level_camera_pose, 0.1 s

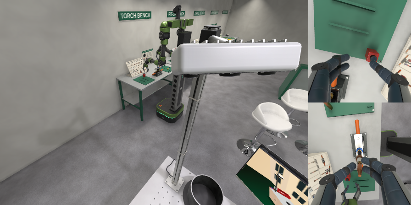R 87 771 2443, 0 100 0, 77 0 -64, 12, tips 0 -17 146, 12 12 147, -12 13 147. L -147 953 2285, 1 100 0, -85 1 52, 47, tips 0 32 146, 12 -32 146, -12 -31 146. Base. Camera 1866, 1 59 81, 100 -1 0
R522693861500600500577500436012t500500500i500500500m500500500 L463738821501600500415501552047t500500500i500500500m500500500 B500500500

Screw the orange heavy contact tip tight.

R522693860500600500541500409008t500499500i500494500m500494500 Lt500500499
